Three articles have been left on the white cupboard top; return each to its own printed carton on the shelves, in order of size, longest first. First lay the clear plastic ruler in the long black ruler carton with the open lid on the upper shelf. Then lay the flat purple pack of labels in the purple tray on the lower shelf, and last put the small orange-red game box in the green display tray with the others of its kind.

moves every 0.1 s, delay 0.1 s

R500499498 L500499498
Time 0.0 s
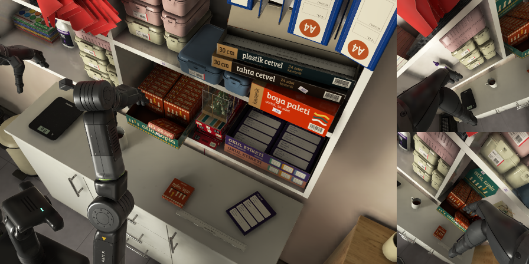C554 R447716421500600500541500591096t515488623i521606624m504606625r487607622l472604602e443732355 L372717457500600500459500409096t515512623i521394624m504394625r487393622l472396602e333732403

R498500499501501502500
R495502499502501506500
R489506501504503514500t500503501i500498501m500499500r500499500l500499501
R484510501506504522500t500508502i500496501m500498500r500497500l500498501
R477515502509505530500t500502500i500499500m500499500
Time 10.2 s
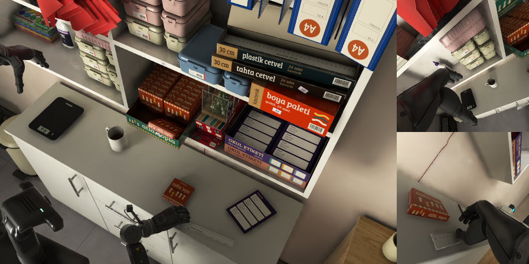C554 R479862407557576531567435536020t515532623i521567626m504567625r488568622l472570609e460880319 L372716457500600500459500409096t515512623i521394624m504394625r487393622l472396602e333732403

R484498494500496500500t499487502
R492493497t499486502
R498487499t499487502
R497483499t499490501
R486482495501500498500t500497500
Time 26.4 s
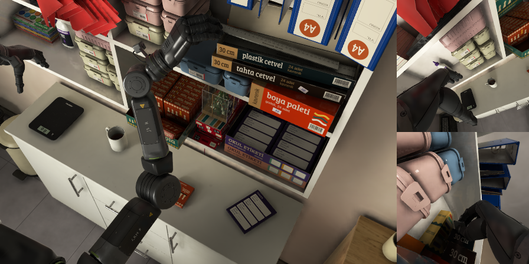C554 R508650433594506533504400506000t517541624i522554625m504555624r488551621l472553609e472737372 L372717457500600500459500409096t515512623i521394624m504394625r487393622l472396602e293697408

Ri500501500m500501500r500501500l500501500
Rt500499500i500502500m500502500r500502500l500502500
Rt500499500i500502500m500503500r500503500l500503500
Rt500498500i500503500m500503500r500504500l500504500
Rt499492500i500506500m500505500r500510500l500509500
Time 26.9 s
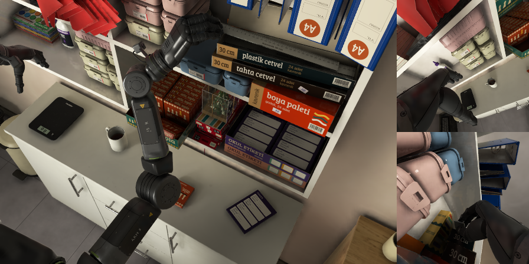C554 R508649433594506533504400506004t517538624i522557625m504558624r488554621l472556609e472737372 L372717457500600500459500409096t515512623i521394624m504394625r487393622l472396602e293697408

Rm500505500r500508500
Rt499494500r500507500l500507500
Rm500502501l500504500
hold
R499500497i499501501
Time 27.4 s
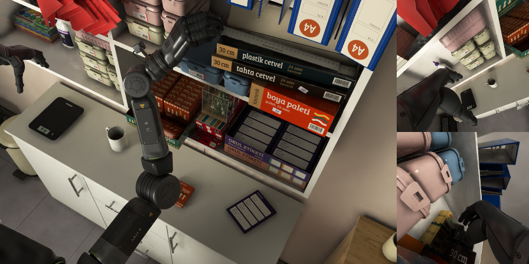C554 R508649433594506533504400506017t516531624i522562625m504563625r488563621l472565609e472737372 L372717457500600500459500409096t515512623i521394624m504394625r487393622l472396602e293697408

R497501495t499500500
R495502491
R493502486
R492501483500499500500
R492499483500498502500
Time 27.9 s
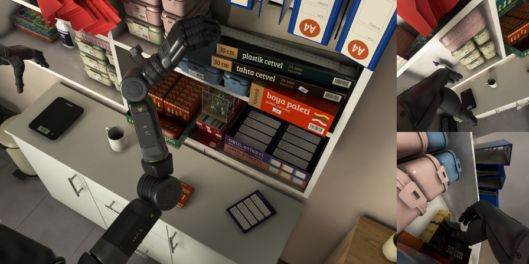C554 R506651429594506533504400506018t515531624i521563626m504563625r488564621l472566609e473739372 L372717457500600500459500409096t515512623i521394624m504394625r487393622l472396602e293697408

R494495485499496504500
R498491489498494507500
R501487493496492509500
R504485496496489511500e498474497
R505484498495487513500e501469492
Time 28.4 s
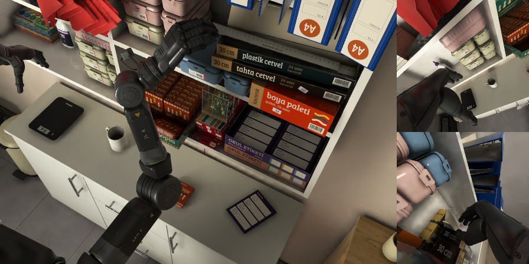C554 R505647426589518543514402511018t515531624i521563626m504563625r488564621l472566609e472734372 L372717457500600500459500409096t515512623i521394624m504394625r487393622l472396602e293697408

R509484498495486514500e502466489
R512485499494486514500
R517488502493486513500
R520491505492486512500
R522494507492487510500
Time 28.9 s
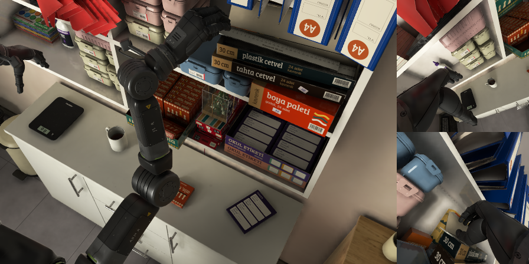C554 R511642427571541557531409527018t515531624i521563626m504563625r488564621l472566609e471718367 L372716457500600500459500409096t515512623i521394624m504394625r487393622l472396602e293697408

R521496507493488508500
R517497506495490506500
R512498503497493505500
R506498501498496503500
hold
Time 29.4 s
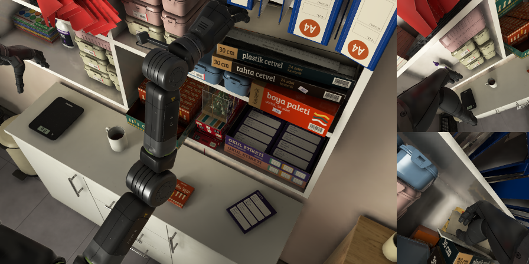C554 R517642431557553563536415539018t515531624i521563626m504563625r488564621l472566609e470708362 L372717457500600500459500409096t515512623i521394624m504394625r487393622l472396602e293697408

hold
hold
hold
R500501498
R501504498
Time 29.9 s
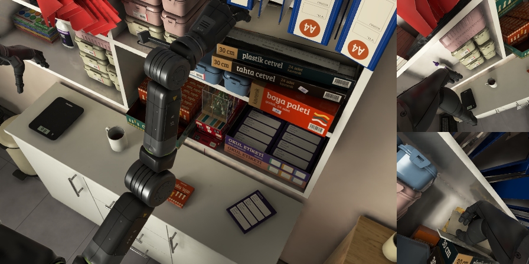C554 R517642431557553563536415540018t515531624i521563626m504563625r488564621l472566609e470708362 L372717457500600500459500409096t515512623i521394624m504394625r487393622l472396602e293697408

R501508499
R501511500
R502509499
R504505498
R508501497
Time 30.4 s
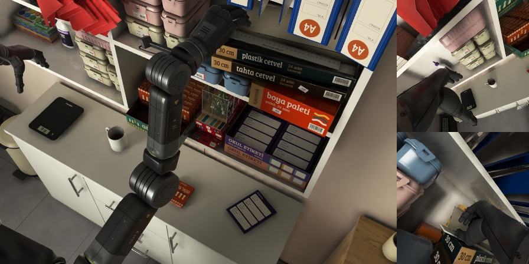C554 R518646431557553563536415540016t515532624i521563626m504563625r488564621l472566609e472713363 L372717457500600500459500409096t515512623i521394624m504394625r487393622l472396602e293697408

R512500496t500498501
R515500495
R516501495t500497501
R515500495
R514500495t499497501
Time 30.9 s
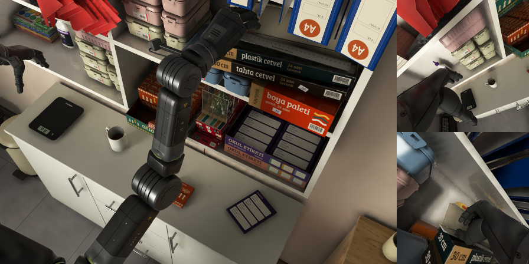C554 R525646430557553563536415540016t516532624i521563626m504563625r488564621l472566609e474712361 L372717457500600500459500409096t515512623i521394624m504394625r487393622l472396602e293697408

R512500495t499496501
R511501495
R508500495t500499500
R505498495t500501499
R501493496t500502499
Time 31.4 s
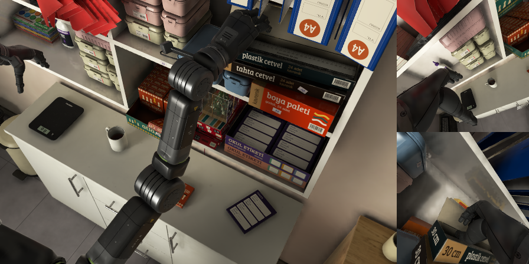C554 R529647428557553563536415540019t515529625i521563626m504563625r488564621l472566609e476711360 L372717457500600500459500409096t515512623i521394624m504394625r487393622l472396602e293697408

R498489496501500499500
R496485491503500497500
R496485487504500496500
R498487486505500496500
R499491488504500497500
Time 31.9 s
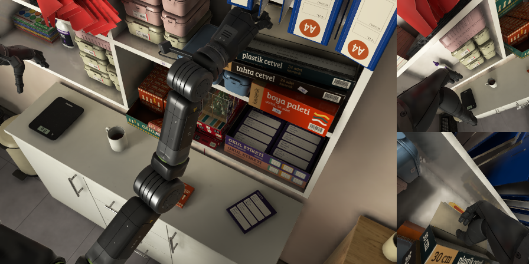C554 R529641425559548565532412536018t515530624i521563626m504563625r488564621l472566609e476710358 L372716457500600500459500409096t515512623i521394624m504394625r487393622l472396602e293697408

R499495492
R499497496501500499500
hold
hold
hold
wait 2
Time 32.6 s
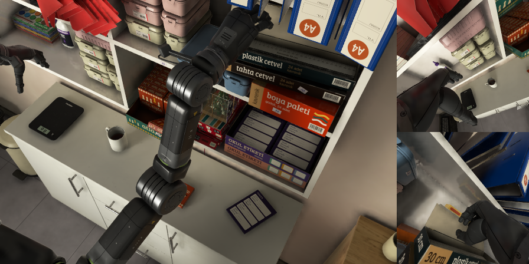C554 R529640423560546566531411534018t515530624i521563626m504563625r488564621l472566609e477711358 L372717457500600500459500409096t515512623i521394624m504394625r487393622l472396602e293697408

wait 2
R496498494500502500500
R492497487501504500500m500501500r500501500
R485497476502507500500
R480500466502510501500t500499500i500501499l500501500
R475507458502513502500
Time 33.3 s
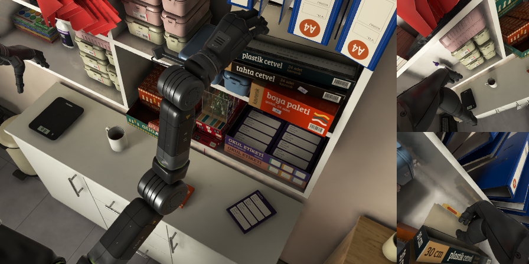C554 R524639416565545562533411530018t515530624i521563626m504564625r487564621l472566609e478715360 L372717457500600500459500409096t515512623i521394624m504394625r487393622l472396602e293697408

R474516455502515502500
R477529460502515502500
R481540468501513502500m500501500r500501500l501501500
R487552479500510502500e515545501
R492558486499508502500e515548498
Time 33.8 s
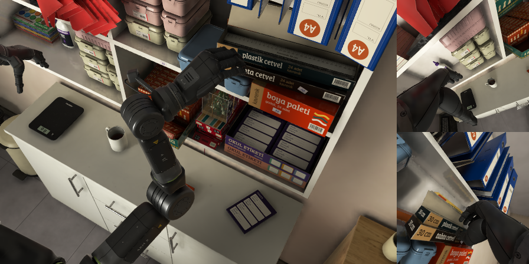C554 R514654399576544548541411519020t515529624i521564625m504565625r487565621l473567609e483730362 L372717457500600500459500409096t515512623i521394624m504394625r487393622l472396602e293697408

R497562492498506502500e514552495 Le501499500
R499562496498505502500t500499500i500501500
R501563499498504502500
R501562501498503502500
R502562502498502502500
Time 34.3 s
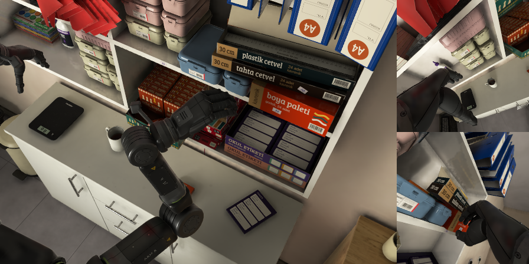C554 R514684397578547541544412517021t515529624i521565625m504565625r487565621l473567609e488756358 L372717457500600500459500409096t515512623i521394624m504394625r487393622l472396602e293697408

R502562502498502502500m500501500r500501500l500501500e502553481
R504562502498502502500e501552477
R504562502498502502500e498549475
R505562502497502502500e495549473
R504561502t500499500i500501500e493547470
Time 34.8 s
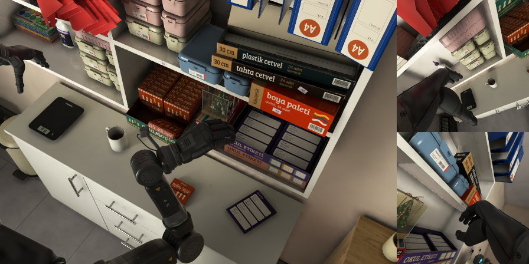C554 R516715398578551537547414518022t515528624i521565625m504566625r487566622l473568609e487781347 L372717457500600500459500409096t515512623i521394624m504394625r487393622l472396602e293697408

R504561501497501502500e491545468
R505562501498502502500e489542466
R506562500497502503500e488538464
R506561499l500501500e487535463
R506561498497501503500e485532463
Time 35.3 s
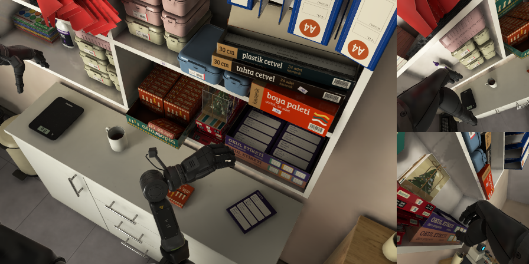C554 R518742399577554534550416521023t515528624i521566625m504566625r487566622l473568609e484798334 L372716457500600500459500409096t515512623i521394624m504394625r487393622l472396602e293697408

R506562498497502503500e484528464
R507561497497502503500e484523465
R509562497497501503500t500499500i500501500m500501500r500501500e485521465
R511561497498500504500e485518467
R512560498498500504500e486514471
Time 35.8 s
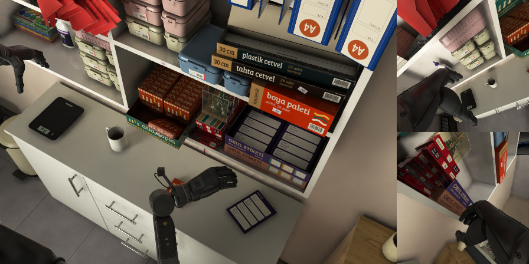C554 R522772398575559530554419523024t515527624i521567625m504566625r487567622l473569609e476811317 L372717457500600500459500409096t515512623i521394624m504394625r487393622l472396602e293697408

R514559499498500504500e488511475
R516560500497499505500l500501500e490508479
R518558503497498505500e492505483
R520558506497497505500e494503488
R523556509498497505500e498501494
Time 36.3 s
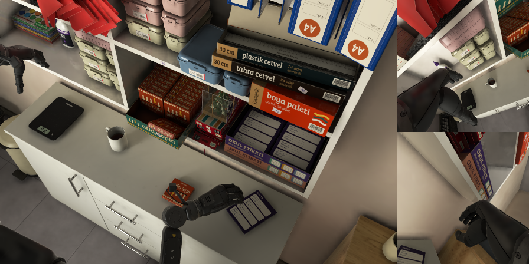C554 R530803399569566528560425528025t514527624i521567625m504567625r487567622l473570609e470816304 L372716457500600500459500409096t515512623i521394624m504394625r487393622l472396602e293697408

R525555511498496505500
R527553515498495505500
R527552517498493505500
R528550520499493505500
R528549521499493505500
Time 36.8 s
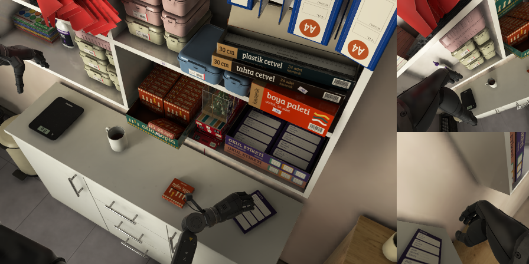C554 R543830406561573532563431536025t514527624i521567625m504567625r487567622l473570609e471816307 L372716457500600500459500409096t515512623i521394624m504394625r487393622l472396602e293697408

R526543520499493505500
R524537518499494504500
R517526513499495502500e506492522
R510516510499497501500e505494516
R505506504e503496508
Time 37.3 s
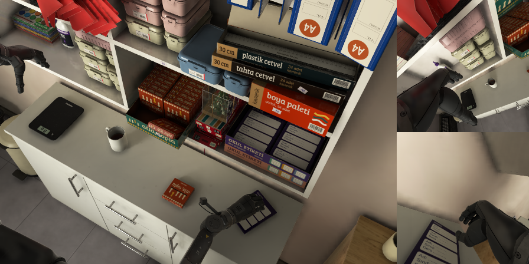C554 R553847414554577535564436543025t514527624i521567625m504567625r487567622l473570609e473813319 L372716457500600500459500409096t515512623i521394624m504394625r487393622l472396602e293697408

hold
R500497500501500500500
hold
hold
R500509500
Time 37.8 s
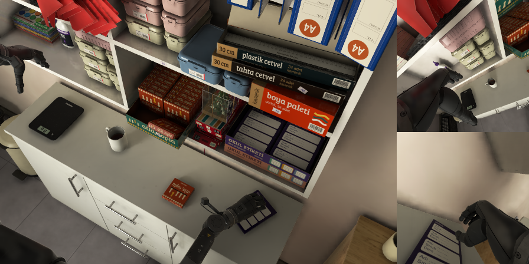C554 R553847415553577536564436543025t514527624i521567625m504567625r487567622l473570609e473812320 L372716457500600500459500409096t515512623i521394624m504394625r487393622l472396602e293697408

R501520502500501500500
R500530503
R500531503
R498524500
R495513497
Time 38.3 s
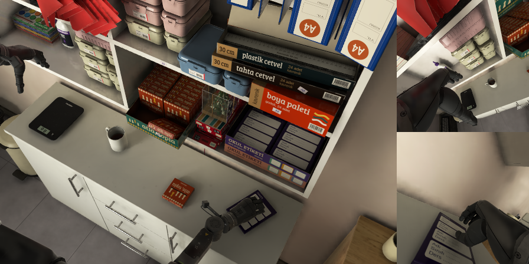C554 R554859416554577535564436542025t514527624i521567625m504567625r487567622l473570609e470813326 L372717457500600500459500409096t515512623i521394624m504394625r487393622l472396602e293697408

R485504490
R474502482t500496501
R465501476t500494502
R461501473t500492502
R458501472t500491502e481515456
